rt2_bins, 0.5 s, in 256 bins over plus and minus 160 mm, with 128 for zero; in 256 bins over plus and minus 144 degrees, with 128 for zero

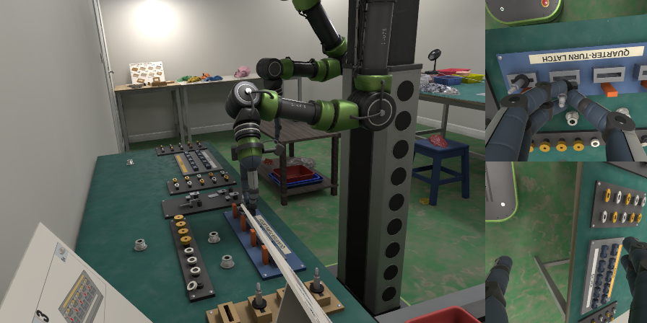R 225 -201 122, 47 6 -88, 87 12 47, 126, tips 0 -75 146, 12 74 147, -12 74 147. L 434 243 88, -1 -3 -100, 21 98 -3, 0, tips 0 9 145, 12 -8 147, -12 -4 146. Base. Camera 706 1006 450, -30 -90 -31, -94 33 -6

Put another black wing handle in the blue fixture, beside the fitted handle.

0 128 128 128 128 128 128 0 128 128 128 128 128 128 128 128 128 128 128 119 128 129 130 254 128 128 128 128 128 128 128 128 128 128 128 128
